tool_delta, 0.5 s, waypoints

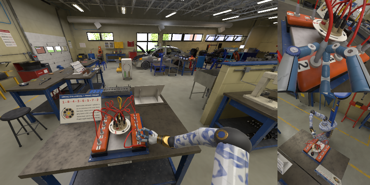R -1 610 488, -91 16 39, 41 13 90, 9, tips 0 -18 146, 8 7 142, -2 8 141. Base. Camera 752, 0 46 89, 100 0 0

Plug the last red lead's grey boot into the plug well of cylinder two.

R491503497499479489498t500525486i484481485m513485487 B500500500
